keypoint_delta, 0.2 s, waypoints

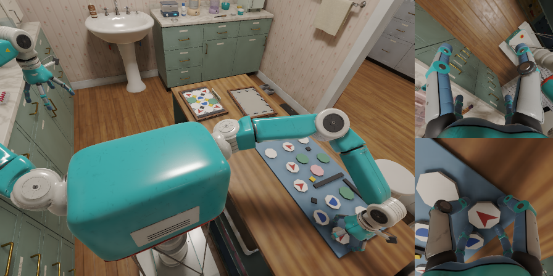R 544 742 226, -1 100 0, -97 -1 -24, 66, tips 0 -40 123, 40 0 123, 0 39 123, -40 0 123. L -585 494 642, 0 100 0, 91 0 41, 126, tips 0 73 123, 73 0 123, 0 -73 123, -73 0 123. Base. Camera 768, 4 74 68, 100 -6 0

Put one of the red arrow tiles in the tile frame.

R500498500496500498505500500t500502500i498500500m500498500r502500500 L500500500 B500500500
